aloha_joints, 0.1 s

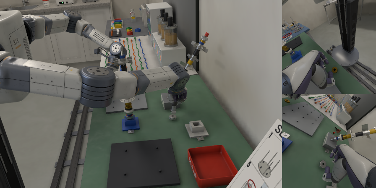R joints 76 10 -91 48 111 -52 -54, 656 23 45, 0 0 -100, 17 98 0, 20, tips 17 23 106, 17 71 107, 7 43 74, -10 40 66, -21 39 60. L joints 76 67 -103 104 120 -73 -79, 347 278 38, -28 10 -96, 34 94 0, 16, tips 17 -25 106, 17 -69 108, 7 -43 74, -10 -40 66, -22 -39 60. Torso joints 653. Camera 491 -976 612, 3 90 -43, 99 -8 -9
[1.319, 1.161, -1.792, 1.822, 2.089, -1.266, -1.373, 0.16, 0.017, -0.025, 0.106, 0.017, -0.069, 0.108, 0.007, -0.043, 0.074, -0.010, -0.040, 0.066, -0.022, -0.039, 0.060, 1.318, 0.177, -1.583, 0.844, 1.944, -0.913, -0.941, 0.21, 0.017, 0.023, 0.106, 0.017, 0.071, 0.107, 0.007, 0.043, 0.074, -0.010, 0.040, 0.066, -0.021, 0.039, 0.060, 0.653]

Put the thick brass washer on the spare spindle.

[1.313, 1.163, -1.794, 1.825, 2.084, -1.257, -1.374, 0.16, 0.017, -0.025, 0.106, 0.017, -0.069, 0.108, 0.007, -0.043, 0.073, -0.010, -0.040, 0.066, -0.021, -0.039, 0.060, 1.318, 0.177, -1.583, 0.843, 1.944, -0.913, -0.941, 0.20, 0.017, 0.022, 0.106, 0.017, 0.071, 0.107, 0.007, 0.043, 0.075, -0.010, 0.040, 0.066, -0.021, 0.039, 0.059, 0.653]
